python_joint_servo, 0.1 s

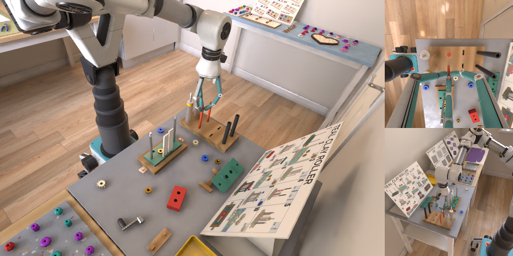R joints 119 9 -111 109 109 -67 121, 490 103 128, 1 1 -100, 87 -50 0, 6, tips 0 -9 199, 8 4 199, -9 5 199. Torso joints 308. Base. Camera 835 -450 637, -41 60 -69, 76 64 10
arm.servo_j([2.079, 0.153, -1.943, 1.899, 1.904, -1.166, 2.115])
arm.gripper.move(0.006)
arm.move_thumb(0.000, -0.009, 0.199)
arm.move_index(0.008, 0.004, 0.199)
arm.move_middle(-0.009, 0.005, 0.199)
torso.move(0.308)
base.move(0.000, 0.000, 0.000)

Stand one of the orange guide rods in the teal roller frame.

arm.servo_j([2.122, 0.172, -1.906, 1.902, 1.956, -1.205, 2.097])
arm.gripper.move(0.000)
arm.move_thumb(0.000, -0.005, 0.197)
arm.move_index(0.002, 0.001, 0.197)
arm.move_middle(-0.002, 0.001, 0.197)
torso.move(0.307)
